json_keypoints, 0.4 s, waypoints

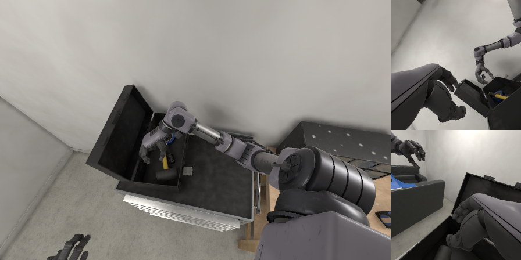R 463 -230 1183, -18 41 -90, 77 62 13, 36, tips 15 21 124, 23 73 125, 5 72 125, -11 40 66, -27 38 59. L 448 94 1271, 37 -67 -64, -16 63 -76, 44, tips 15 -18 124, 23 -76 125, 5 -76 125, -11 -40 66, -27 -38 59. Base. Head -63 57. Camera 191 -63 1814, 25 -49 -84, -89 -45 0
{"right": {"points": [483.8, -278.7, 1290.2, 441.1, -247.3, 1179.0, 484.3, -212.3, 1186.4], "thumb": [14.9, 21.3, 124.1], "index": [22.8, 72.7, 125.3], "middle": [5.0, 72.2, 125.1], "ring": [-11.3, 39.8, 65.9], "little": [-27.1, 37.7, 59.1]}, "left": {"points": [403.9, 174.0, 1348.3, 443.2, 113.6, 1247.2, 453.6, 73.4, 1295.3], "thumb": [14.9, -17.7, 124.1], "index": [23.1, -76.3, 125.2], "middle": [5.0, -76.3, 125.0], "ring": [-11.3, -40.2, 65.6], "little": [-27.1, -37.8, 59.3]}, "base": [0.0, 0.0, 0.000], "head": [-1.106, 0.990]}

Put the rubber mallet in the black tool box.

{"right": {"points": [457.5, -220.3, 1334.6, 417.7, -157.5, 1236.3, 459.1, -125.3, 1256.1], "thumb": [15.0, 21.6, 124.1], "index": [23.0, 72.5, 125.3], "middle": [5.0, 72.7, 125.1], "ring": [-11.5, 39.8, 65.4], "little": [-27.3, 37.7, 58.9]}, "left": {"points": [403.6, 173.8, 1348.5, 443.1, 113.8, 1247.3, 453.6, 73.4, 1295.4], "thumb": [15.0, -17.7, 124.1], "index": [23.3, -76.7, 125.1], "middle": [5.0, -76.0, 125.0], "ring": [-11.6, -40.8, 65.0], "little": [-27.2, -37.7, 58.9]}}
